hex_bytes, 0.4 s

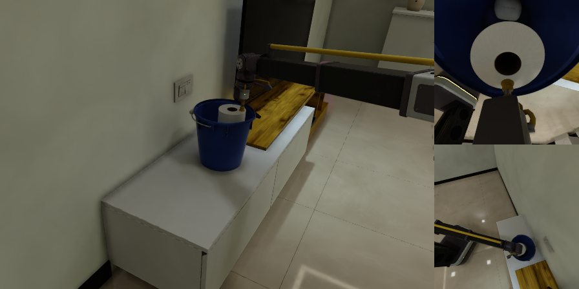R 131 544 1249, -1 100 0, -7 0 100, 0. Camera 793, 3 49 87, 100 -6 0

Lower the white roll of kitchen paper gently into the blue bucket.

7FF801892800800800FFF
